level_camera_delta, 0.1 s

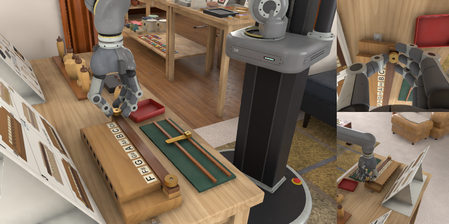R -140 396 751, 0 100 0, 84 0 55, 21, tips 0 -21 175, 30 14 176, 0 23 178, -30 16 176. Camera 476, 1 48 88, 100 -1 0

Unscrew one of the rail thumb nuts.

R501501500500520500498t500499500i500500500m500501500r500500500
